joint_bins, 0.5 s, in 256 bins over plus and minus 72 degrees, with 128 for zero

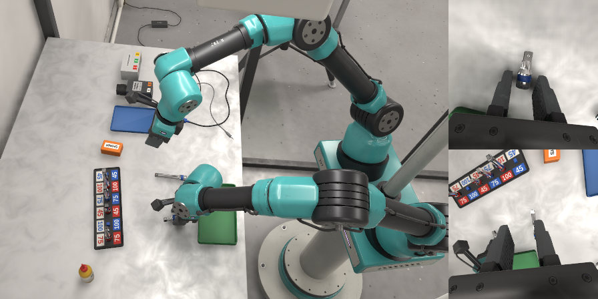R joints -11 43 68 149 -56 36, 760 -103 218, 34 -5 -94, -23 -97 -4, 30. L joints -11 52 85 139 -36 42, 698 43 18, 30 1 -95, 3 -100 0, 30. Camera 786 554 1092, -20 -56 -81, -98 15 13

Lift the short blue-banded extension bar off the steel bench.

128 128 128 128 128 128 82 128 128 128 129 128 127 0
